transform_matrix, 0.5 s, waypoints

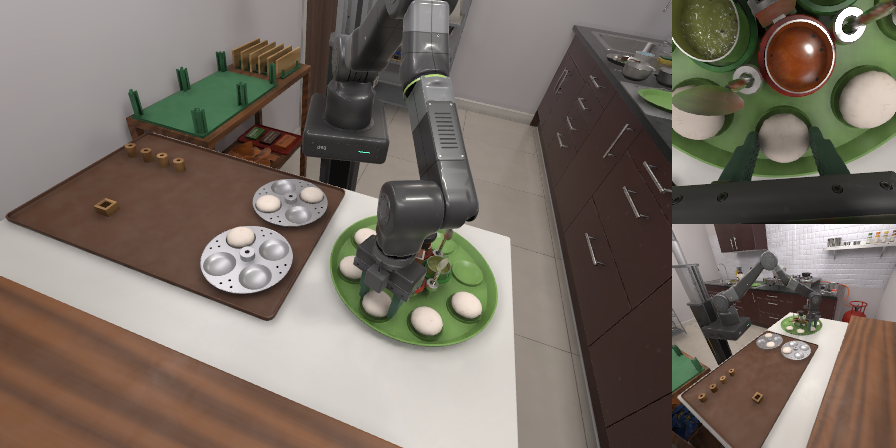R 710 72 25, 0 0 -100, 63 78 0, 53. Base. Camera 1092 -43 552, -74 4 -67, -4 99 10
matrix: -0.777 0.629 -0.004 0.710 0.629 0.777 -0.001 0.072 0.002 -0.003 -1.000 0.025; gripper: 0.053
base: 0.000 0.000 0.000

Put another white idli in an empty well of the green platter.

matrix: -0.777 0.630 0.000 0.710 0.630 0.777 -0.002 0.072 -0.001 -0.001 -1.000 0.025; gripper: 0.066
